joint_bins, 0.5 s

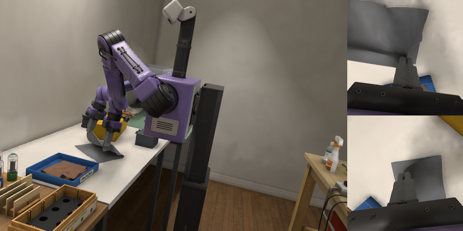R joints 90 44 75 112 -84 -75 -52, 490 -104 89, 21 16 -96, -56 -79 -25, 2. L joints 131 -8 46 118 -55 -49 166, 344 4 81, 12 11 -99, -81 58 -3, 2. Torso joints 765. Base. Camera -146 1205 554, 15 -96 -22, -97 -19 17

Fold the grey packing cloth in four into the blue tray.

113 126 129 118 108 157 117 8 119 129 116 124 119 138 121 7 128 128 128 128
